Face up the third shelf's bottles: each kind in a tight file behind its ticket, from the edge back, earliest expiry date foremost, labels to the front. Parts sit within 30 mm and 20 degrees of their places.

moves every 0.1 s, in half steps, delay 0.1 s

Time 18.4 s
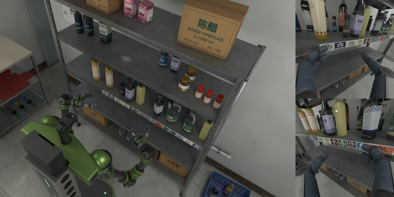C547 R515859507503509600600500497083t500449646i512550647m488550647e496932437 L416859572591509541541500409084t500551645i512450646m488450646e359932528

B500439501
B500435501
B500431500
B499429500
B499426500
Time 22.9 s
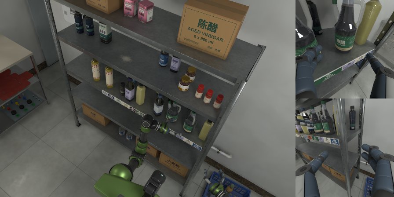C547 R637859425503509600600500497083t500449646i512550647m488550647e618932355 L578843503587534536538500408111t500565645i512437647m488437647e511905471

hold
hold
L506498501
L516498506
L532498512500502500500
L547500517
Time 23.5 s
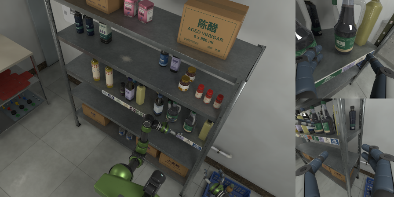C547 R637859425503509600600500497083t500449646i512550647m488550647e618932355 L580843504587534536538500408111t500565645i512437647m488437647e512904471

L555500521
L559498524
L555498521
L551498519500500500500
L544498516
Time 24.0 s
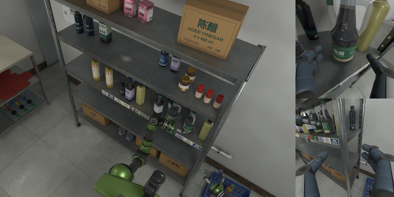C547 R637859425503509600600500497083t500449646i512550647m488550647e618932355 L592843508587534535537500407111t500565645i512437647m488437647e518901470

L540498517
L539500515
L537500516
L536498515
L532498512
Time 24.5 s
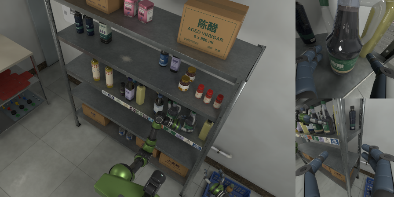C547 R637859425503509600600500497083t500449646i512550647m488550647e618932355 L601844512587534535537500407111t500565645i512437647m488437647e523898470

L525498510
L518498505
hold
hold
hold
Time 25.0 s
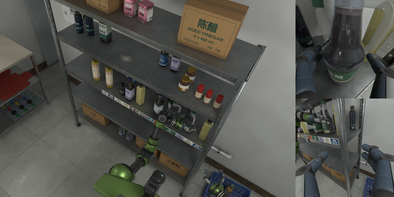C547 R637859425503509600600500497083t500449646i512550647m488550647e618932355 L606844514587534535537500407111t500565645i512437647m488437647e526896470

Lt500496500i500504500m500504500
Lt500495500i500505500m500505500
Lt500495500i500505500m500505500
Lt500495500i500505500m500505500
Lt500495500i500505500m500505500
Lt500495500i500505500m500505500
Lt500495500i500505500m500505500
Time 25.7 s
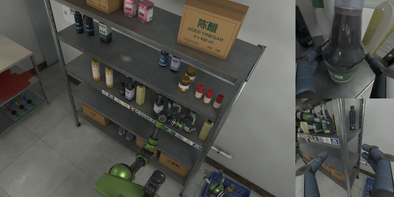C547 R637859425503509600600500497083t500449646i512550647m488550647e618932355 L606843514587534535537500407093t500555646i512446647m488446647e526896470

Lt500495500i500505500m500505500
Lt500495500i500505500m500505500
Lt500495500i500501500m500501500
L499498498t500495500
Lt500495500m500499500
Lt500499500i500502500m500502500
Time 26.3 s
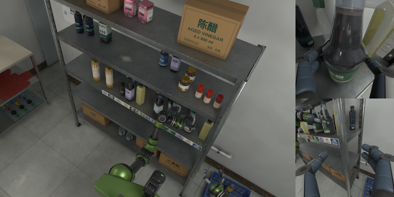C547 R637859425503509600600500497083t500449646i512550647m488550647e618932355 L606844514587534535537500407084t500549645i512448646m488448646e526896470

Lt500486499i500513500m500514500
Lt500472496i500525499m500525499
Lt500461491i500533497m500533497
hold
L497494499t500460489i500533495m500533495
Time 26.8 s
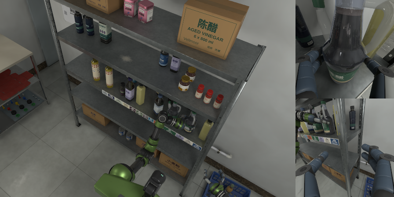C547 R637859425503509600600500497083t500449646i512550647m488550647e618932355 L606844514587534535537500407077t500546645i512452647m488451647e526896470

L497488499t500461490i500532495
L497480499
L496470498
L495466496
L495472496
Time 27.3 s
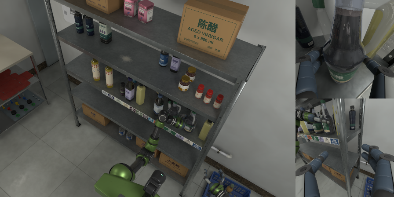C547 R637859425503509600600500497083t500449646i512550647m488550647e619932355 L606842514587535535537500407075t500544645i512453647m488452647e526894470

L496478498
L496486498
hold
hold
hold
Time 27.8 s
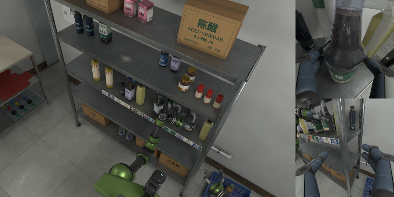C547 R637859425503509600600500497083t500449646i512550647m488550647e619932355 L606839514587535535537500407075t500544645i512453647m488452647e527892471

hold
hold
L495494496
hold
hold
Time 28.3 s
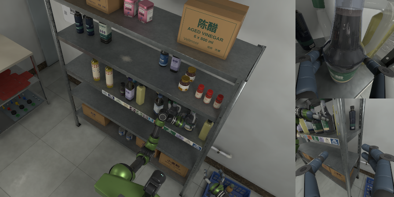C547 R637859425503509600600500497083t500449646i512550647m488550647e618932355 L606839514587534535537500407075t500544645i512453647m488452647e527892471

L496494498
hold
hold
L488494493
L476494489
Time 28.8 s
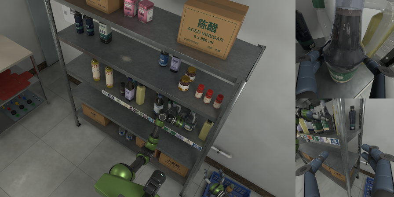C547 R637859425503509600600500497083t500449646i512550647m488550647e618932355 L606839514587534535537500407075t500544645i512453647m488452647e526892472

L456494481
L439494476
L423494467
L413496459
L403496447500502500500
